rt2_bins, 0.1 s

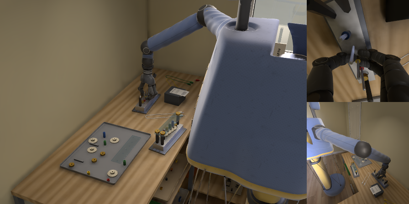R 691 -722 43, -1 7 -100, -93 36 3, 3, tips 0 -15 158, 15 8 159, -15 13 160. Base. Camera -69 1045 1127, 32 -80 -50, -93 -38 1

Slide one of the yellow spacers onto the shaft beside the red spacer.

0 128 128 128 128 128 128 255 128 128 128 128 128 128 128 130 129 128 128 128
